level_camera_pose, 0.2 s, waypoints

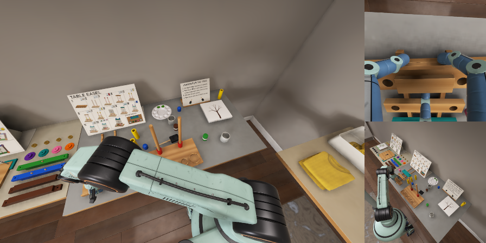R -423 750 134, 0 100 0, -99 0 17, 66, tips 0 -37 145, 31 12 144, -46 27 147. Base. Head -17 53. Camera 1562, 0 79 61, 100 0 0
R394687283500600500401500517066t500500500i500500500m500500500 B500500500 E500500

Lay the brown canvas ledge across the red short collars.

R394685283500600500401500517050t500509499i491505500m517487498
